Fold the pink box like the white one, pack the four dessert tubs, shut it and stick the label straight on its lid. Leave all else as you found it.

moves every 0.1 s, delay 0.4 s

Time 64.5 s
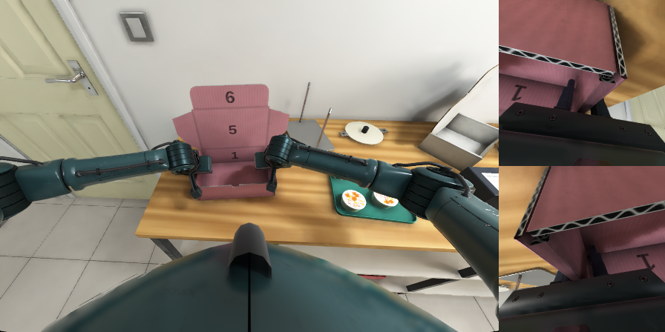C549 R515628364496585552400500491028e583574300 L456629358496585553400500493028e395564292 E500549

hold
R500499500
hold
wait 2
R501484497496500500500 L501485498497500500500
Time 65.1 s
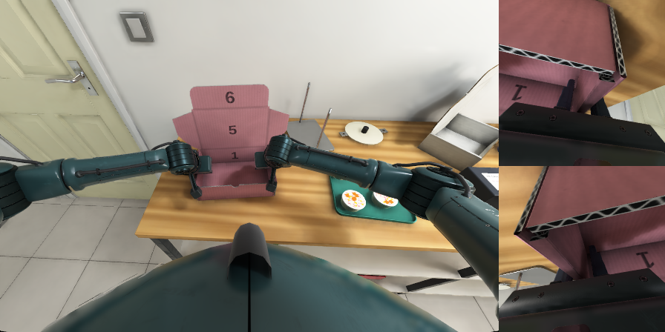C549 R515627365496585553400500492028e583574300 L456629358496585553400500493028e395564292 E500549

R502467494492500500500 L501469496493500500500e497481505
R505454491490501500500 L501455496490500499500e496473507
R511455487488501499540 L498452495489500497500
R526469482490502499540 L487455498488500492500
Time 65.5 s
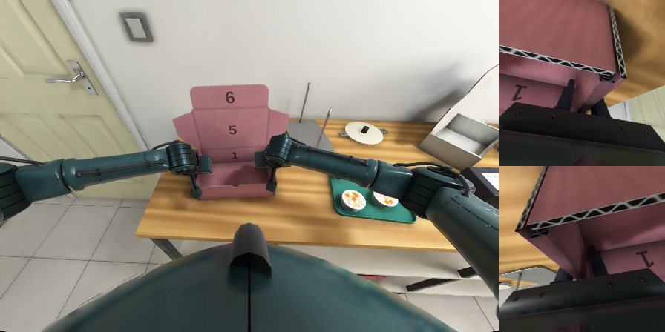C549 R515627365496585552400500492028e584574300 L456629357496585552400500493028e395564292 E500549

R541486476493503500540 L475461502487501488472
R549500473495504500540e543495476 L466468507487502484500
R550506473496504500537e542495472 L463472510488503482500
R550509473496505499500e542495468 L465473516490502482500
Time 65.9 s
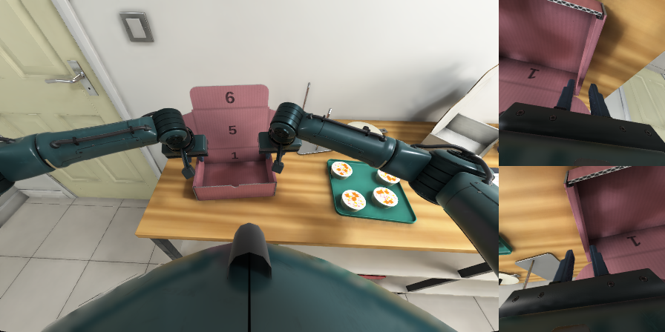C549 R518609360497592539400500492035e586566303 L455610356499592540400502493028e393555294 E500549

R551508474497505499500 L474473523492502485500
R551508474497504500500 L488477527495501491500
R550508474497504500500 L500484525
R550508474496504500500 L504492516
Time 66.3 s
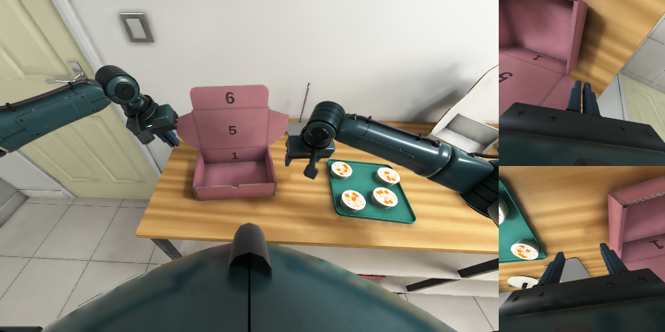C549 R539609349499594533400499498071e602564294 L441597359522595523403524493001e385548287 E500549

R548507475497504500500
R541506478497503500500
R532505482498503500500 L499501500500500500500
R518503490
